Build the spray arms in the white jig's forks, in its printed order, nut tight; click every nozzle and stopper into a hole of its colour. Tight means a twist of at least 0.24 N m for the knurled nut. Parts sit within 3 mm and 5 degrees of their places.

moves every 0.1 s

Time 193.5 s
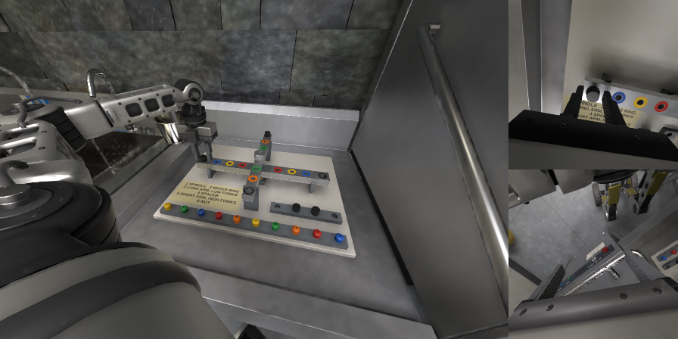C538 R582529218500600500423500564110e607509159 L458581375500600500598500479035e409530322 E540538

hold
L500497500
L500491500
L499485496
L496480487
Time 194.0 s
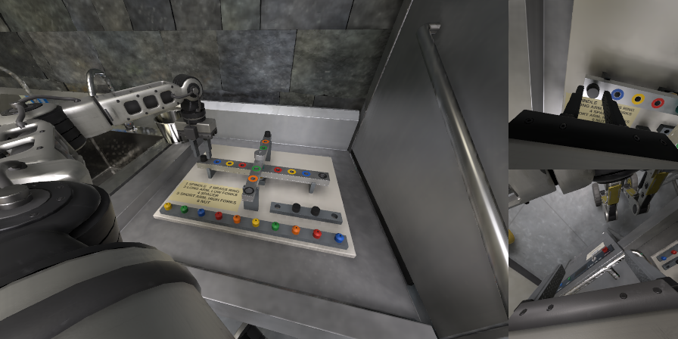C538 R582529218500600500423500564110e607509159 L458577374500600500598500479035e408530321 E540538

L490483475
L485496463
L482507456
L481511453
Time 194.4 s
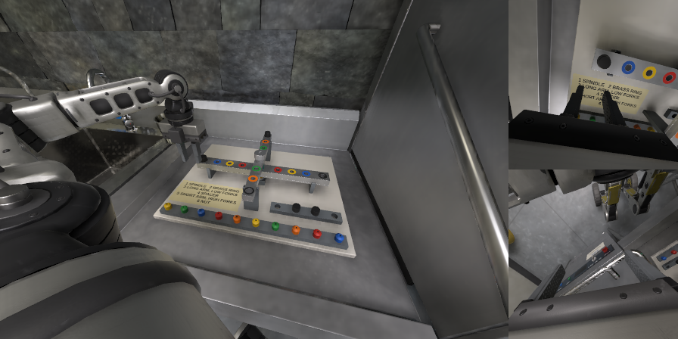C538 R582529218500600500423500564110e607509159 L452575360500600501598500479035e399526310 E540538

L481511453e477492458
L481510453
L483511455
L485514460
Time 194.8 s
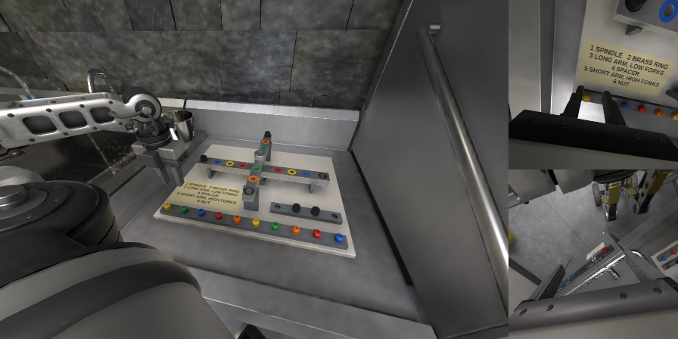C538 R582529218500600500423500564110e607509159 L444580339500600501598500479035e390522290 E540538

L488515471
L493514485
L498511495
L500506499
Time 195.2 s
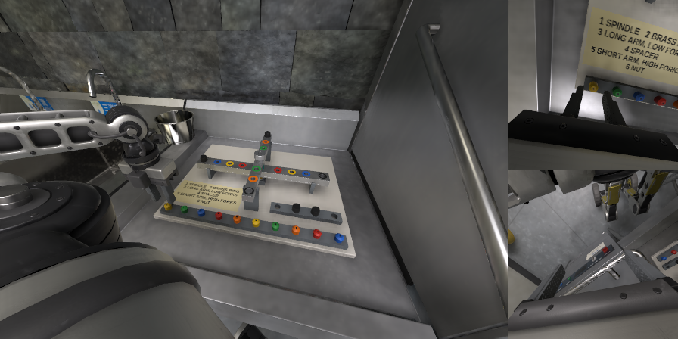C538 R582529218500600500423500564110e607509159 L440586331500600500598500479035e388520282 E540538

L500502500
hold
hold
hold
L501503500
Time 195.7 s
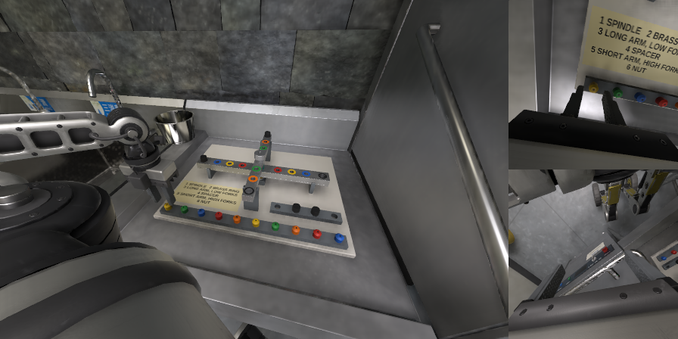C538 R582529218500600500423500564110e607509159 L440586331500600500598500479035e388520282 E540538

L501506501
L501510501
L500513500
L500512500e500503502
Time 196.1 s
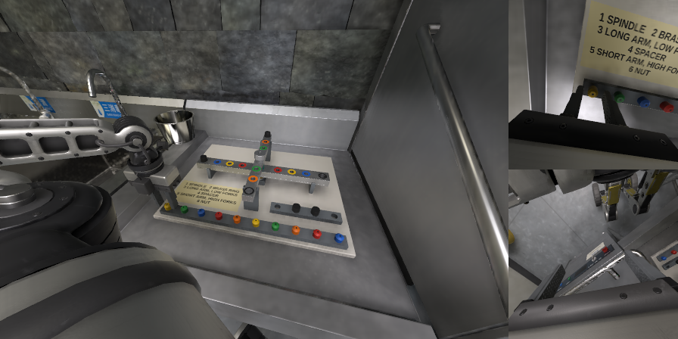C538 R582529218500600500423500564110e607509159 L441591331500600500598500479035e388519283 E540538

L500508500
R500500500 L501504500
hold
L500500500
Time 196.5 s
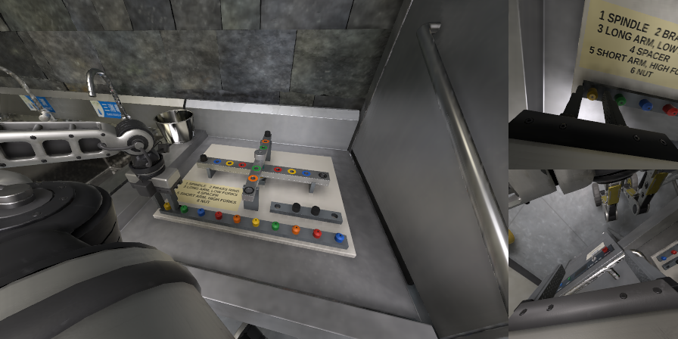C538 R582529218500600500423500564110e607509159 L441592331500600500598500479035e388520284 E540538

L500500500500500500465
hold
hold
L500500500
L500499500
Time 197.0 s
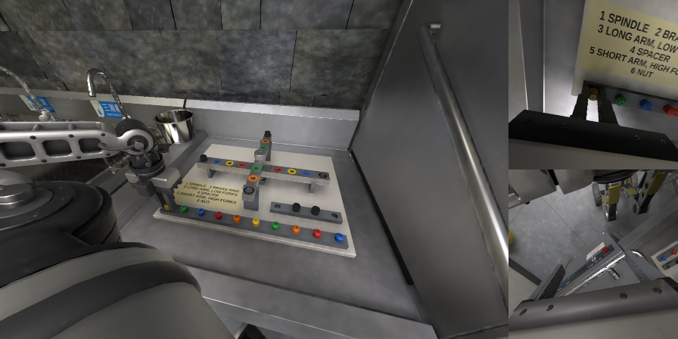C538 R582529218500600500423500564110e607509159 L441592331500600500598500479017e388520284 E540538

L500494500
L500487500
L502477502
L506470506
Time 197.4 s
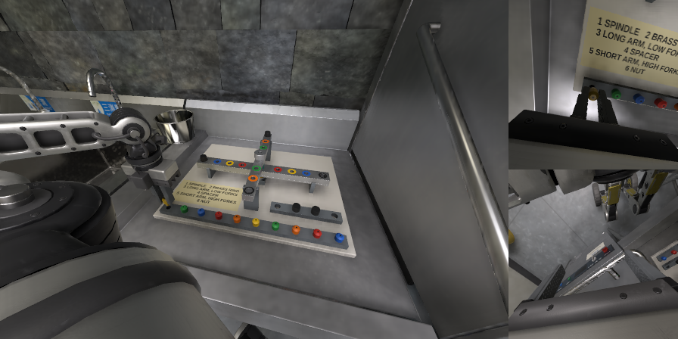C538 R582529218500600500423500564110e607509159 L441585332500600500598500479017e388519283 E540538

L518474517
L530483529e514511548
L536489535e520514556
L537491536500500500500e525514554
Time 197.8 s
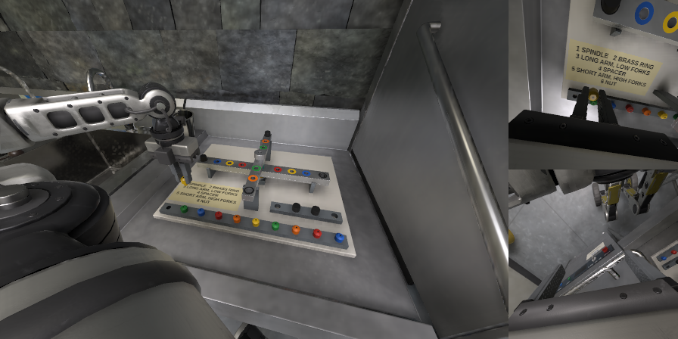C538 R582529218500600500423500564110e607509159 L454577344500600500598500479017e394524300 E540538

L537493535
L538494535
L537493535
L536493535
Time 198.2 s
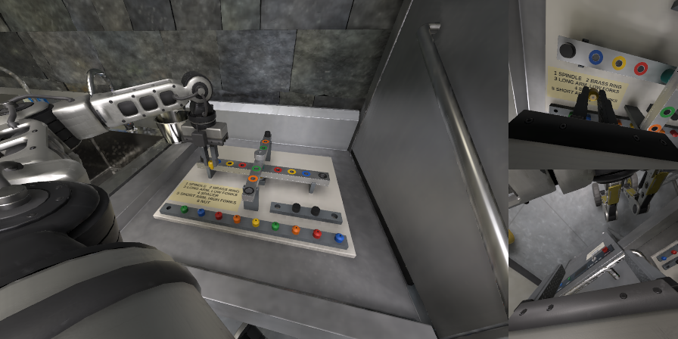C538 R582529218500600500423500564110e607509159 L471574360500600499598500479017e408529321 E540538

L533496532
L528500527
L517506516
L506511506
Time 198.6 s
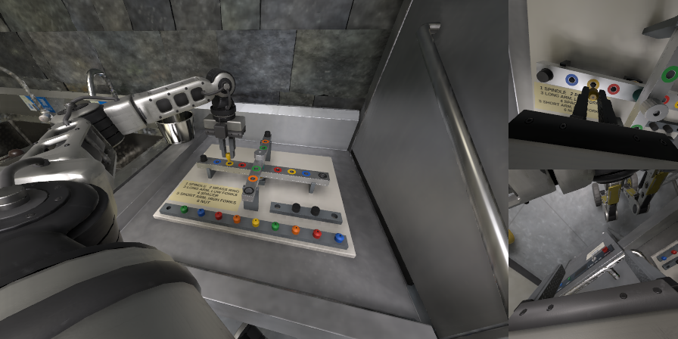C538 R582529218500600500423500564110e606509159 L481575369500600500598500479017e421533331 E540538

L501508501
hold
L500500500
hold
L499501500
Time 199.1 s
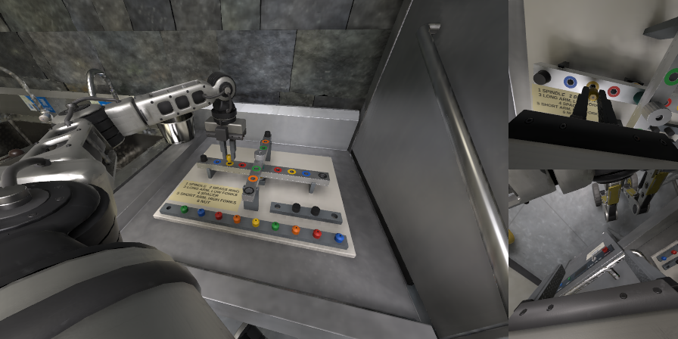C538 R582529218500600500423500564110e607509159 L481577369500600500598500479017e421533331 E540538

L500503501
L500506502
L500508501
L500510500
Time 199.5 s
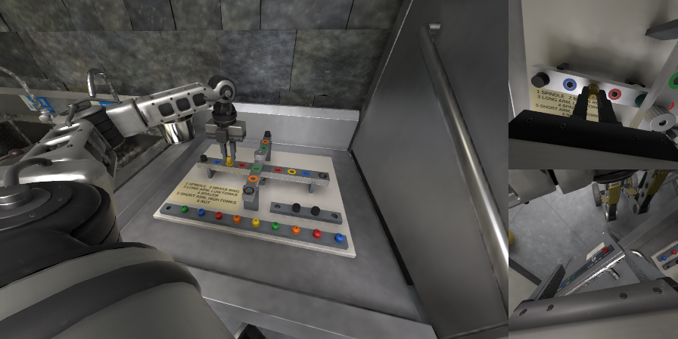C538 R582529218500600500423500564110e607509159 L481579370500600500598500479017e421533331 E540538

L500513500
L500517500
L500518500
L500520500
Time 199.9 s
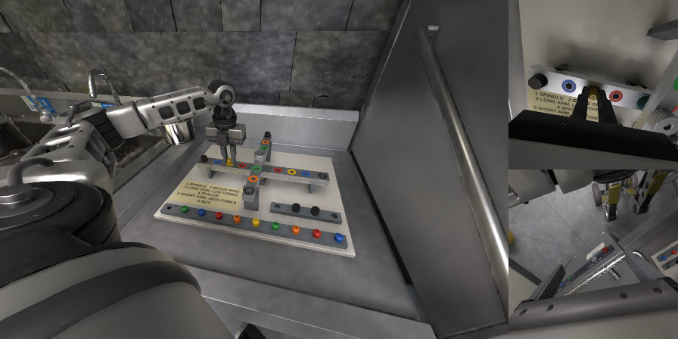C538 R582529218500600500423500564110e607509160 L481581371501600501598500479017e420534332 E540538

L500520500
L500515500
L500509500
L500503500
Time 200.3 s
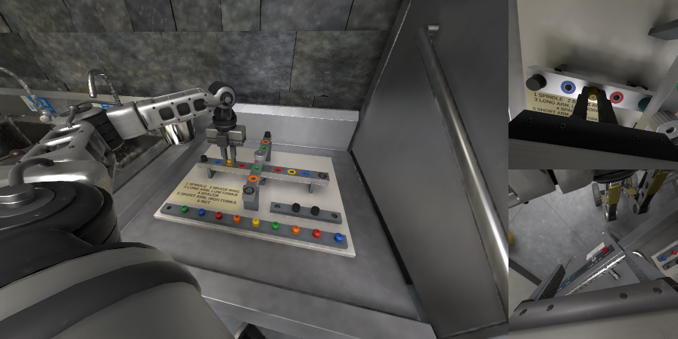C538 R582529218500600500423500564110e607509160 L481582370500600501598500479017e420534331 E540538

L500500500
L501498500
hold
hold
hold
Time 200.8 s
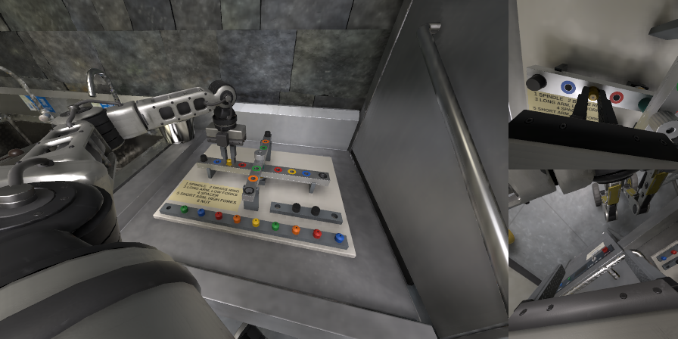C538 R582529218500600500423500564110e607509159 L481581370500600500598500479017e421534331 E540538

L500500500
hold
R500501500
hold
L500500500500500500515
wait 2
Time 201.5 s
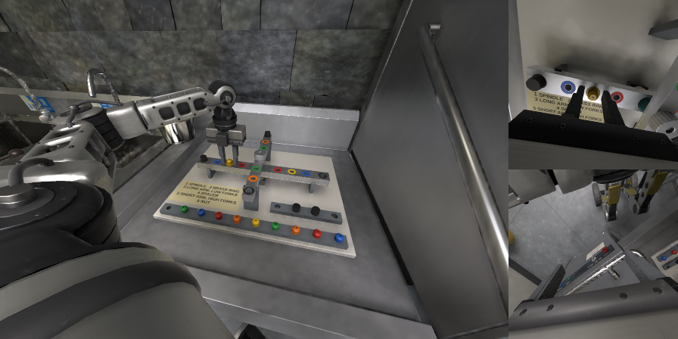C538 R582529218500600500423500564110e607509159 L481581370500600500598500479032e420534331 E540538

hold
L500498500
L500491500
L500484496499500500503
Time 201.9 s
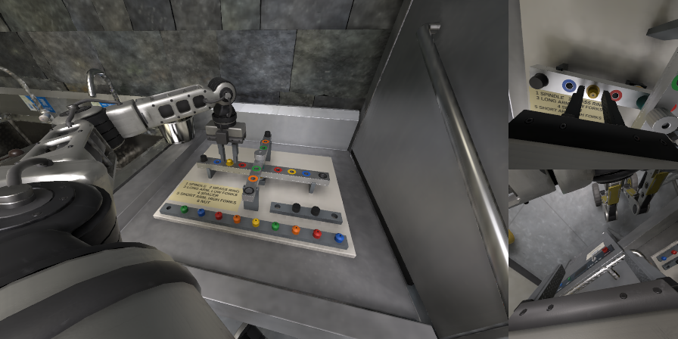C538 R582529218500600500423500564110e607509159 L481579370500600500598500479032e421534331 E540538

L499480486
L498482474
L497495461
L497507453
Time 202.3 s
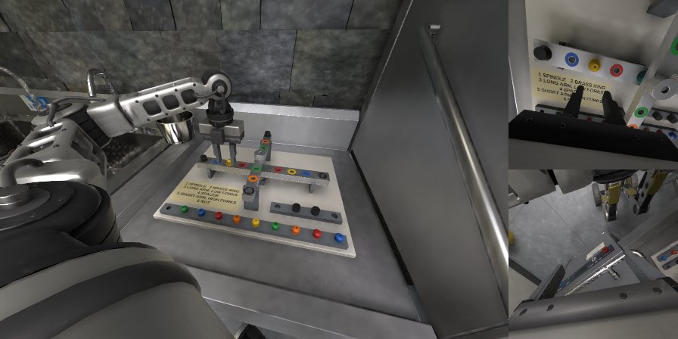C538 R582529218500600500423500564110e607509159 L480574356500600500598500479035e416532328 E540538

L496511450500500500500
L496511449
L497511449
L497512452
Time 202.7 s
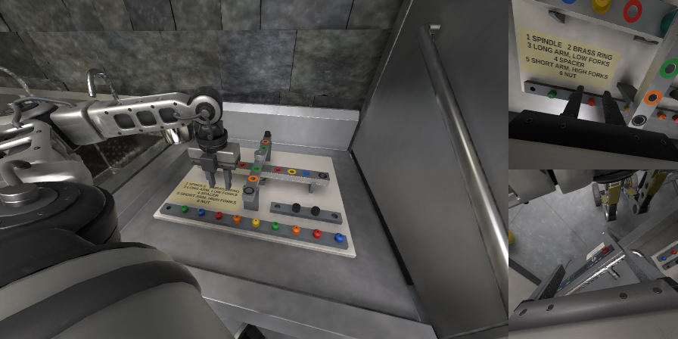C538 R582529218500600500423500564110e607509159 L478579334500600501598500479035e408530321 E540538

L497514457
L498515467
L499514483
L500512495
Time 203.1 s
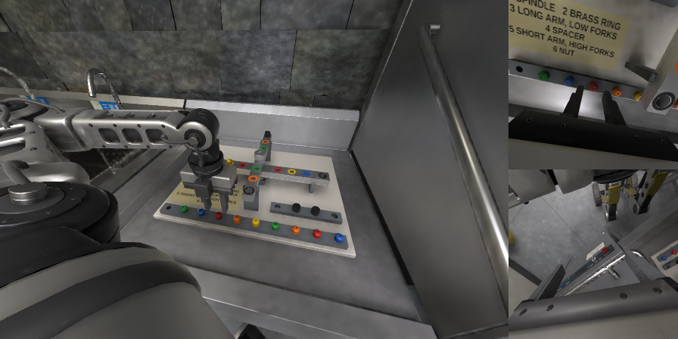C538 R582529218500600500423500564110e607509159 L477584323500600500598500479035e405529318 E540538

hold
hold
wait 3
L500500501
hold
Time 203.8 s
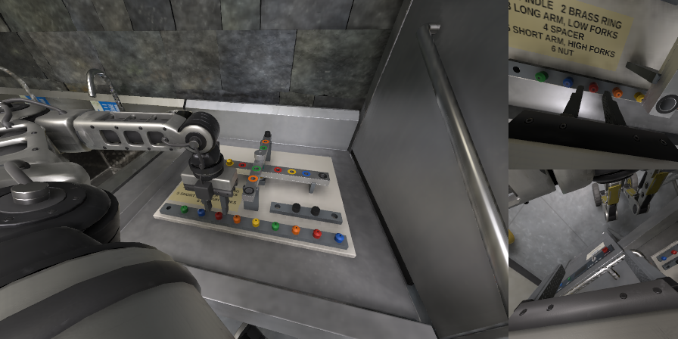C538 R582529218500600500423500564110e607509159 L478586323500600500598500479035e405529318 E540538

hold
L501503500
L501507501
L501511501
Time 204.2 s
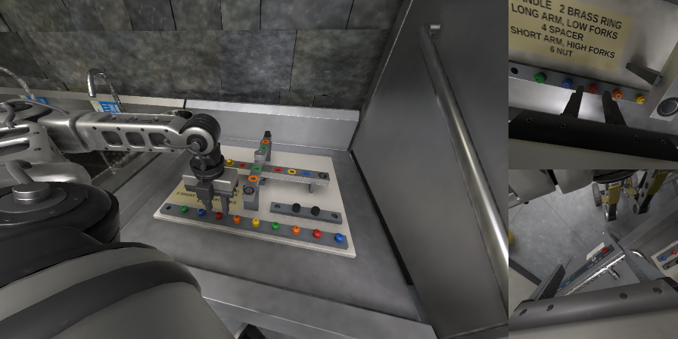C538 R582529218500600500423500564110e607509159 L478587323500600500598500479035e406529319 E540538

L501513500
L500512500
L500508500
L500504500
